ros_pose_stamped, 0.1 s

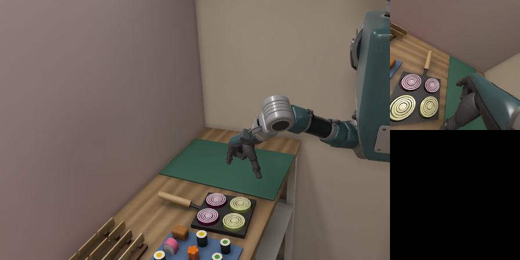R 376 -161 136, 2 -2 -100, 91 -42 2, 70, tips 15 -12 123, 15 101 125, 7 43 74, -10 40 66, -21 39 59. Base. Camera 149 622 660, 38 -82 -43, -92 -38 -9
pose: {position: {x: 0.3758, y: -0.1608, z: 0.1359}, orientation: {x: 0.844, y: 0.536, z: 0.003, w: 0.011}}
gripper: {position: 0.0695}
thumb: {thumb_x: 0.0149, thumb_y: -0.0124, thumb_z: 0.1229}
index: {index_x: 0.0148, index_y: 0.1010, index_z: 0.1251}
middle: {middle_x: 0.0065, middle_y: 0.0433, middle_z: 0.0740}
ring: {ring_x: -0.0098, ring_y: 0.0403, ring_z: 0.0657}
little: {little_x: -0.0213, little_y: 0.0388, little_z: 0.0594}
base: {forward: 0.0000, left: 0.0000, turn_left: 0.000}

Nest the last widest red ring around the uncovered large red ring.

pose: {position: {x: 0.3720, y: -0.1652, z: 0.1336}, orientation: {x: 0.844, y: 0.536, z: 0.001, w: 0.011}}
gripper: {position: 0.0697}
thumb: {thumb_x: 0.0149, thumb_y: -0.0127, thumb_z: 0.1224}
index: {index_x: 0.0148, index_y: 0.1051, index_z: 0.1235}
middle: {middle_x: 0.0065, middle_y: 0.0434, middle_z: 0.0735}
ring: {ring_x: -0.0099, ring_y: 0.0403, ring_z: 0.0657}
little: {little_x: -0.0211, little_y: 0.0388, little_z: 0.0595}
base: {forward: 0.0000, left: -0.0001, turn_left: 0.000}
